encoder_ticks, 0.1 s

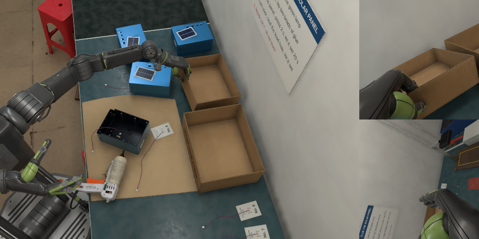R joints 104 19 -56 125 -129 76 -2, 367 118 1296, 19 98 10, 90 -13 -41, 96, tips 15 -12 123, 21 106 124, 4 106 125, -13 107 122, -28 104 102. L joints -27 63 52 60 81 -46 -10, 317 798 837, 34 -4 -94, -69 -68 -23, 0, tips 16 -40 123, 21 -55 126, 5 -53 125, -12 -50 121, -27 -51 109. Torso joints 347. Camera 756 -16 2083, -24 44 -87, 84 54 4
3228,2264,1407,3467,577,2918,2027,96,15,-12,123,21,106,124,4,106,125,-13,107,122,-28,104,102,1738,2760,2634,2728,2969,1519,1937,0,16,-40,123,21,-55,126,5,-53,125,-12,-50,121,-27,-51,109,347

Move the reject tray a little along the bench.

3228,2264,1408,3467,577,2917,2027,96,15,-12,123,21,106,124,4,106,125,-13,107,122,-28,104,102,1785,2764,2575,2675,2995,1517,1902,0,15,-62,114,19,-37,117,5,-48,122,-12,-47,120,-27,-51,109,347
